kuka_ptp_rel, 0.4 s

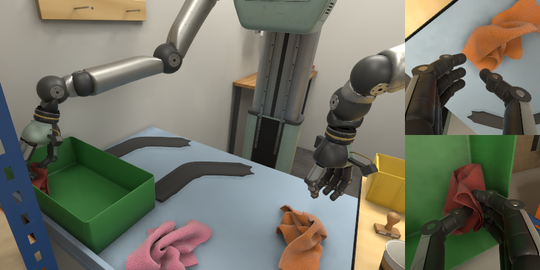R joints 28 8 21 57 -10 -61 -13, 687 -420 89, 41 -3 -91, 91 0 41, 5, tips 0 -8 142, 23 7 144, 0 15 147, -23 8 145. L joints 65 58 -109 121 -60 -32 -69, 323 267 119, 1 0 -100, 82 -57 0, 20, tips 0 20 145, 23 -18 147, 0 -18 146, -23 -18 147. Torso joints 940. Base. Camera 919 271 506, -76 -47 -44, -55 83 5

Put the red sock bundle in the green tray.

R: PTP_REL {A1 -0.69, A2 0.22, A3 0.50, A4 -2.22, A5 -0.28, A6 0.88, A7 -0.07}
R: GRIP(0.0)
L: GRIP(20.3)
